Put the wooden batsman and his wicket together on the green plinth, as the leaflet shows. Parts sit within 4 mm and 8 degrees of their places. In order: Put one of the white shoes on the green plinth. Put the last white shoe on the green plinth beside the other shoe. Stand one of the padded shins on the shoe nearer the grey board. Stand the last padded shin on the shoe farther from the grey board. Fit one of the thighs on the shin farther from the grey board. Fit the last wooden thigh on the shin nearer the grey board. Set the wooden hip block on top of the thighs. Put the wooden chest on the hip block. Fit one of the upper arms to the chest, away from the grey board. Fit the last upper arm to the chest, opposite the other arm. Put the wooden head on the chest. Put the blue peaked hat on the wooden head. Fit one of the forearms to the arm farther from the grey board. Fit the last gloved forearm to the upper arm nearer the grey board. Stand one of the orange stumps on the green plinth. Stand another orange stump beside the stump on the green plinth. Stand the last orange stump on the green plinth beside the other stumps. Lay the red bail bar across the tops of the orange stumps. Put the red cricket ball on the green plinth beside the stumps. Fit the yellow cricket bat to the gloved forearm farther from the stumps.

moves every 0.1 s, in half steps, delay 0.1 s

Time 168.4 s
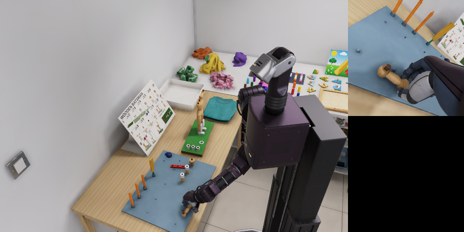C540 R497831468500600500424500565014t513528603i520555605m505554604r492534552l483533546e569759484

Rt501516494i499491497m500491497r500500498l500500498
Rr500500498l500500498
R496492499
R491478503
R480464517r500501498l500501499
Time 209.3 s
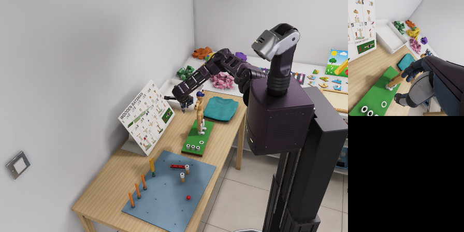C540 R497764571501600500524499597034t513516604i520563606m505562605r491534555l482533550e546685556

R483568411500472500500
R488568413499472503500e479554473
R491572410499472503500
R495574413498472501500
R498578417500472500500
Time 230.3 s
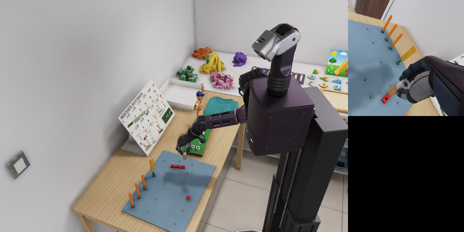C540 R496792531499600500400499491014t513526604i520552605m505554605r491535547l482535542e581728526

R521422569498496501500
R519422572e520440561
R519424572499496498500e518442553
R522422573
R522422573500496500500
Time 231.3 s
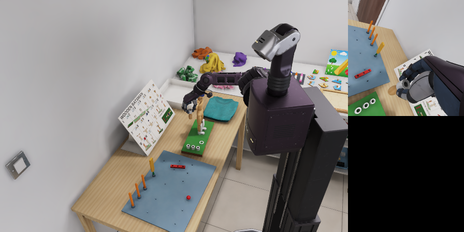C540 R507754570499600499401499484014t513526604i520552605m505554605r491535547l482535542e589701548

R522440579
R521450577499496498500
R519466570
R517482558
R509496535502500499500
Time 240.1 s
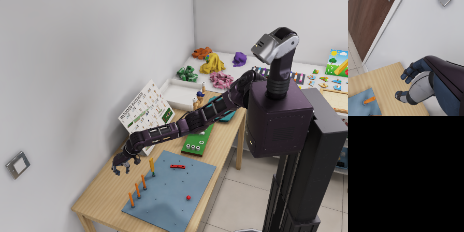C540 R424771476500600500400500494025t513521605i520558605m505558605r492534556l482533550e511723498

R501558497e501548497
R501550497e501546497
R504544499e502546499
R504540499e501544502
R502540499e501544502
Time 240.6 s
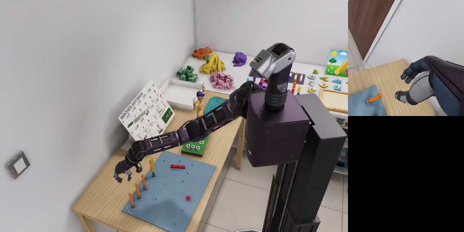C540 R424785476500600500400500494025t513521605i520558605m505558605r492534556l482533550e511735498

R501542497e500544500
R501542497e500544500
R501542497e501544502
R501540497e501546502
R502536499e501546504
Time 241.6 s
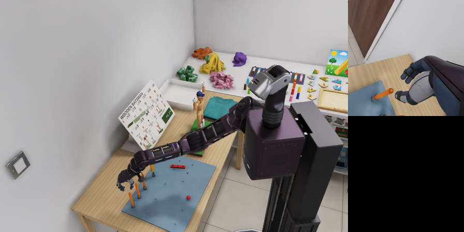C540 R424798476500600500400500494025t513521605i520558605m505558605r492534556l482533550e511750499

R508522491
R513542487
R511548488
R506538494t500505500i500496500m500495500
R503526497
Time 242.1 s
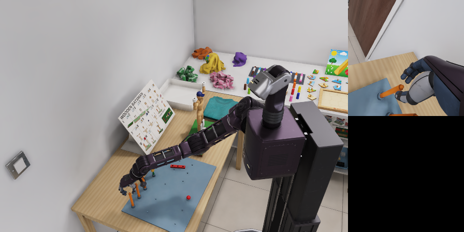C540 R425807474500600500400500494023t513522605i520557605m505557605r492534556l482533550e512752496

R502518499i500496500
Rt500506498m500498499r500500499l500500499
Rt500500499m500499500l501500500
R501498497t500499500
Rt500502501i500496500m500496501
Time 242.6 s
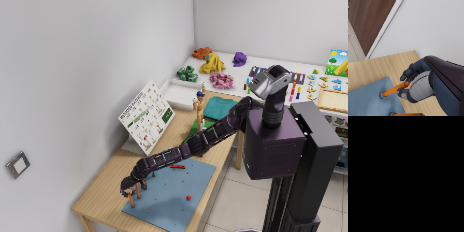C540 R425809474500600500400500494014t513527604i520554605m505553605r492534555l482533550e511752495

Rt500503500
Rt500504500i500495500m500495500
Rt500505500i500495500m500494500
Rt500499500i500495500m500494499
Rt500501499i500499499m500498499
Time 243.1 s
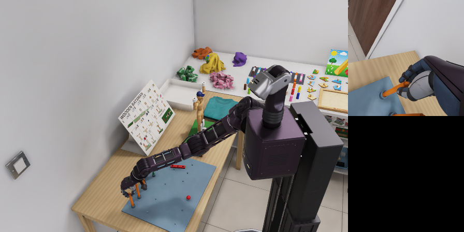C540 R425809474500600500400500494006t513528605i520548606m505547606r492534555l483533550e511752495

Rt500508497i499498499m500497498l500500499
Rt501516495i499497498m500496497r500500497l500500498
Rt501517494i499494498m499494497
Rt501515495l500500498
Rm499492496r500500498l500500498
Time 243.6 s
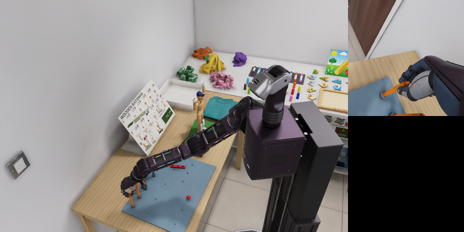C540 R425809474500600500400500494004t513531604i520548605m505547606r492534553l482533548e511752495

Rr500500498
Rt501512495i498493497r500500498l501500498
hold
Ri498492497r500500498l500501498
hold
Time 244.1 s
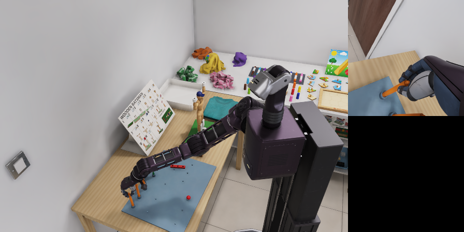C540 R425809474500600500400500494003t513532604i520548605m505546605r492534550l482534545e511752495

hold
R504498499t500512496r500501498l500501498
R506498498
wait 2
Rm500494497r499501500
hold
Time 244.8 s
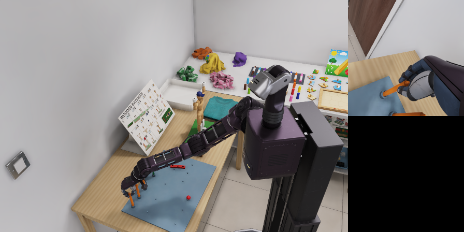C540 R426809474500600500400500494003t513531604i520548605m504546605r491535547l482535543e512753495

R502496499
R502478499
R508460497
R537460496
R567470499
R590478519499502498500
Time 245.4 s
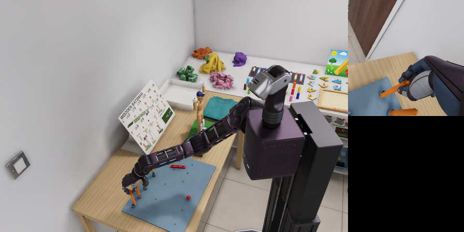C540 R432802474500600500400500494003t513532604i520548605m504546605r491535547l482535543e518756501

R599482543
R597486563500504500500
R592488573500504500500
R586490581500504500500
R581492585499504498500
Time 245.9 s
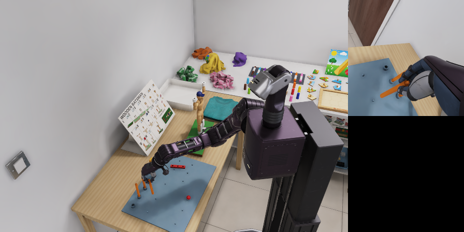C540 R455799490499600500400499497003t513532604i520548605m504546605r491535547l482535543e539760520

R578492588499504498500e579468586
R574492591502504499500
R571494593502504499500
R569494595500504500500
R566494596499504498500
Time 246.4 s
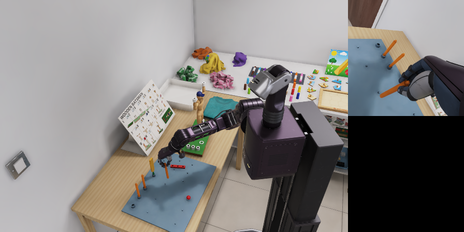C540 R473797513499600500400499501003t513532604i520548605m504546605r491535547l482535543e558750540

R564494597500504500500
R559496596502504499500
R556496599502504499500
R552496599
R551496603500504500500
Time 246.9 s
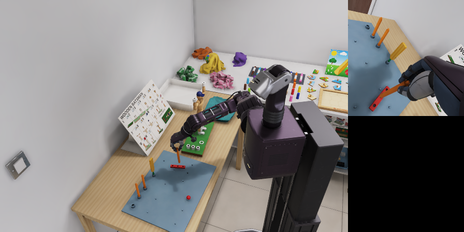C540 R488796538499600500400499504003t513532604i520548605m504546605r491535547l482535543e574732552

R547498604500504500500
R543498606502504499500e522450516
R536498602502504499500e523474505
R529498594502504499500e520500496
R521498577502504499500e512514492
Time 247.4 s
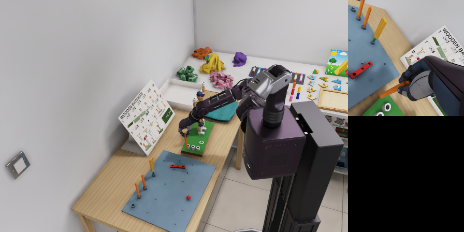C540 R498795565499600500400499507003t513532604i520548605m504546605r491535547l482535543e580721556

R515498558e506518492
R508500531e501514496
R502500512
hold
hold
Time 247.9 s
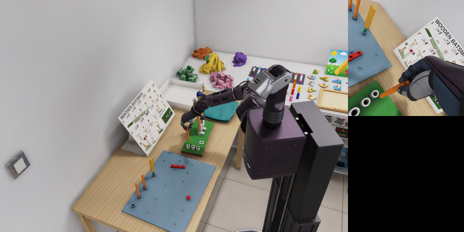C540 R500795574499600501400499508003t513532604i520548605m504546605r491535547l482535543e581724555

hold
hold
Rt500512495i498491496r500501499
R496500495
hold
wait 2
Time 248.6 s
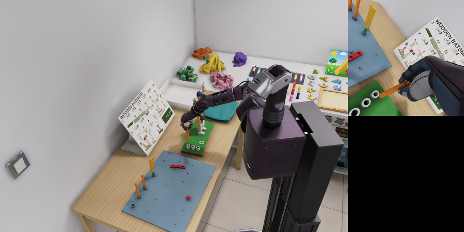C540 R500795573499600501400499508003t512531604i520547605m504546605r491536547l482535543e581724555

R500506487503500501500
R501512478504500505500
R503516478504500507500
R503518482505500509500
R502518487
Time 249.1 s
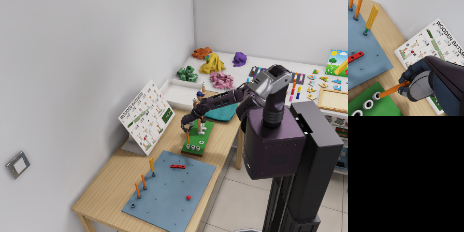C540 R500797571497600503400496508003t512531604i520547604m504546605r491536547l482535543e583726553

R500512494
R499510496
R499508498
R499508498
R499506498
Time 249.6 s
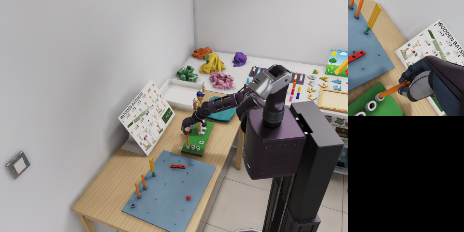C540 R500801569494600504401494508003t512531604i520547604m504546605r491536547l482535543e583729552

R499508496
R499508496
hold
Rt502513496i498492497
hold
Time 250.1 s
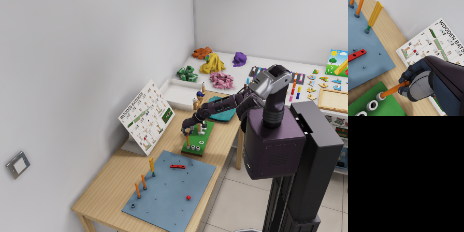C540 R500803569494600504401494508003t512531604i520547604m504546605r491536547l482535543e583730552

hold
R499504498
R499510498
R499512498
R499512496t502509497i498494498m500495498
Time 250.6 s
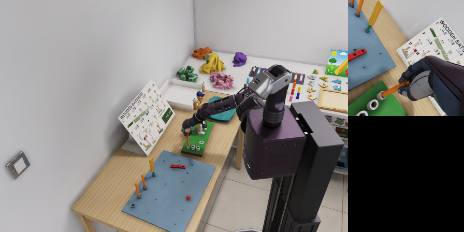C540 R500804569494600504401494508003t512531604i520547605m504546605r491536547l482535543e582730551

Rt500503499i499498499m500498499
Rt500499500i500501500m500501500
R499500498t500497500i500503500m500503500
Rt500495500i500505500m500505500
Rt500493500i500507500m500509500r500499504l500500502
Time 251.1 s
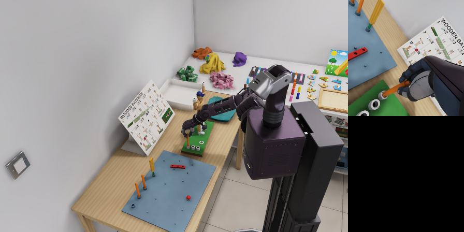C540 R500806569494600504401494508006t512530604i520549605m504548605r491536547l482535543e582731551

Ri500505500m501508500r500499503l500499502
Rm501504500r500498506l501498505
R499496496r500500503l500499503
R499478496r500500503
R498458494r500500502l500500501
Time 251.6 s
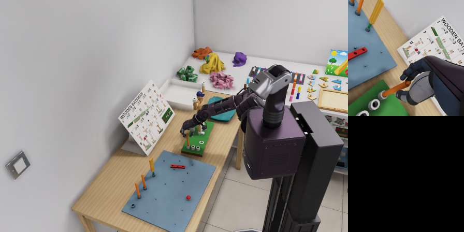C540 R500805569494600504401494508020t512523604i520556605m505556605r491535552l482533547e582730551

R485444480l500500501
R468442460500502500500t500498500i500502500m500502500r500500502
R447452435499506498500l500500501
R431466419499512498500i500502500m500502500r500500501l501500501
R422480412499514498500r500499501l501500501
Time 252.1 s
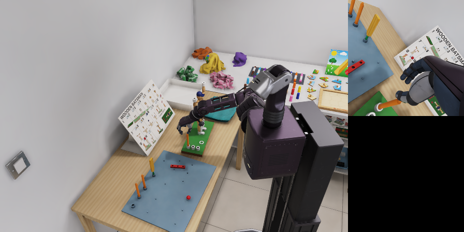C540 R493793560495600504401495511024t512521604i520557605m505557605r492535555l481533548e580733550

R422488410499514498500
R422494410497512499500l500500501
R424498409497512499500
R422500410497512499500
R421502408497512499500
